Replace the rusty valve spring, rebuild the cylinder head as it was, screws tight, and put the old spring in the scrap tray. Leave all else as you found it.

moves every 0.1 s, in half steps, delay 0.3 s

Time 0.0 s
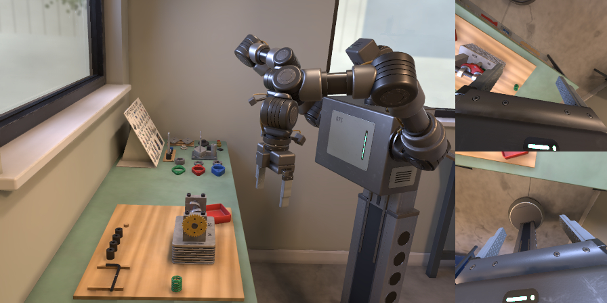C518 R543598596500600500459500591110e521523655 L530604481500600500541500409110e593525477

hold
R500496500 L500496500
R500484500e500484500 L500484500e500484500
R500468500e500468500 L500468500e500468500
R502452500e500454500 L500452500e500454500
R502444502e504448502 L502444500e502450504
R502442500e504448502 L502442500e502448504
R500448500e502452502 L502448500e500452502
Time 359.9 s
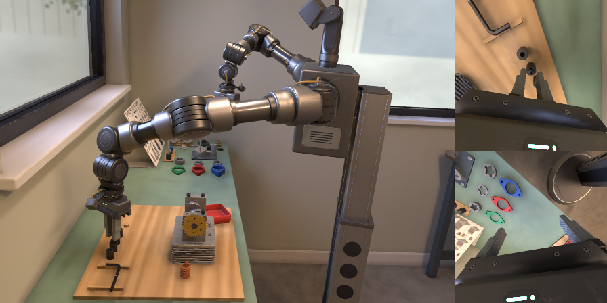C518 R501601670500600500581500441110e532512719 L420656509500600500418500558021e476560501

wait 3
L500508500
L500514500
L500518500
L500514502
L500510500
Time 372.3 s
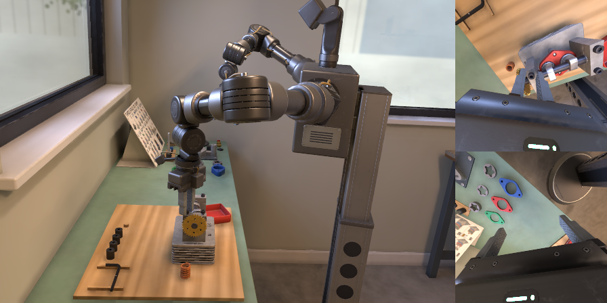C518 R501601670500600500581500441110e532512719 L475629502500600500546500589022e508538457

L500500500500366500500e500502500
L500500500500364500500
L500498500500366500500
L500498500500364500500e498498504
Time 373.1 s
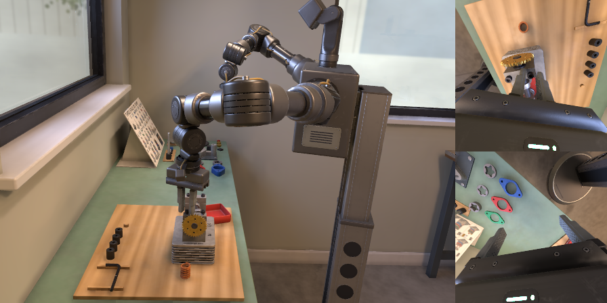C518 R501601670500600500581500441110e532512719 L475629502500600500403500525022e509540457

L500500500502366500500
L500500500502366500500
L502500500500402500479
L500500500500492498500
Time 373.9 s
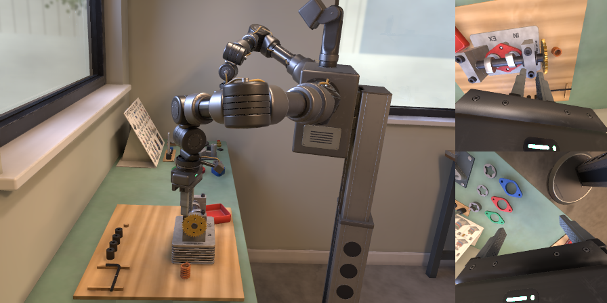C518 R501601670500600500581500441110e532512719 L475629503500600500466500406015e509541457

L500500498500634500500
L498500498500634502500e500492502
L498500498498634502500
L498500498500636502500
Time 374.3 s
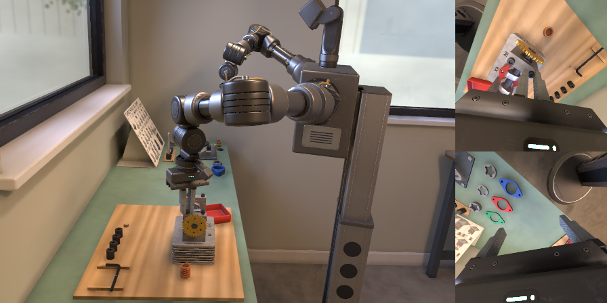C518 R501601670500600500581500441110e532512719 L475629503500600501406500465012e509540457

L496500498500634502500
L496500498500636502500e502496498
L496500498500634502500
L496500500500634502500
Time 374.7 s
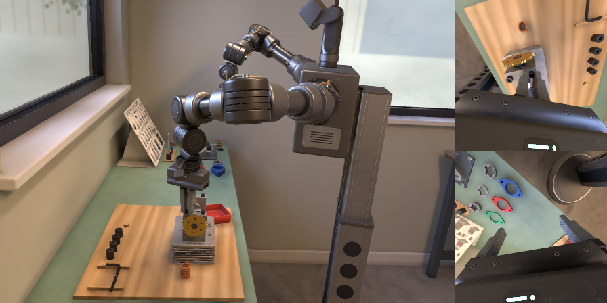C518 R501601670500600500581500441110e532512719 L475629503500600500414500551012e509539457

L496500500500634502500e498496504
L496500500500634502500
L496500500500636502500
L496500502500636502500e498496504
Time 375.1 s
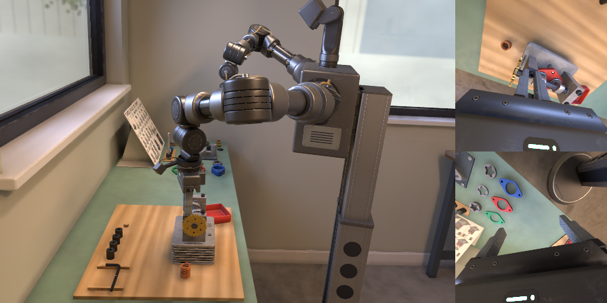C518 R501601670500600500581500441110e532512719 L475629503501600500486500599012e509539457

L496500502500636502500
L496500502502634500500
L496500504502634500500e498496504
L498500504500634500500
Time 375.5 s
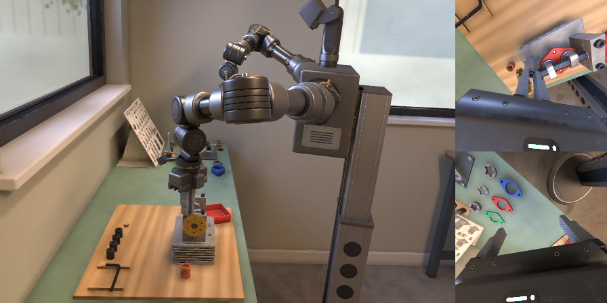C518 R501601670500600500581500441110e532512719 L475629502500600500569500573012e508538457

L498500504500634502500
L498500504502634500500e502496498
L498500504502616500500
L500500504500572500500
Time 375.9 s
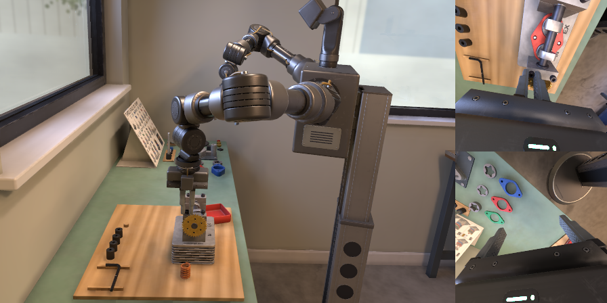C518 R501601670500600500581500441110e532512719 L475629502500600500600500491012e508537458

hold
hold
hold
L500500502502450500510
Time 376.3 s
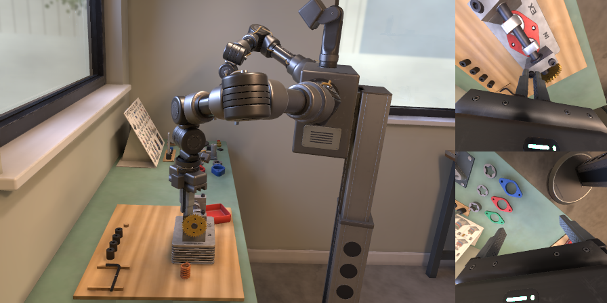C518 R501601670500600500581500441110e532512719 L475629502500600500568500427012e508537458

L500500502502400500500
L500500502502366500500e502504498
L500500502500362500500
L500500500500364500500
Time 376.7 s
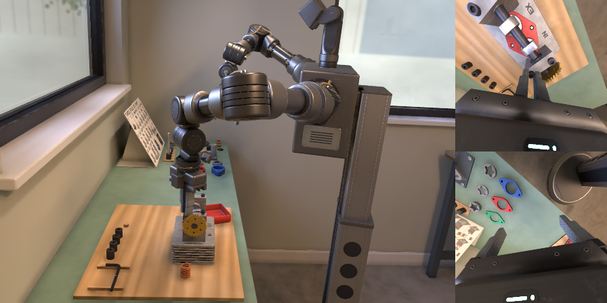C518 R501601670500600500581500441110e532512719 L475629502500600500572500430012e508537458

L500500500500366500500e500500500
L500500500500366500500
L500498502500366500500
L502500500500366500500
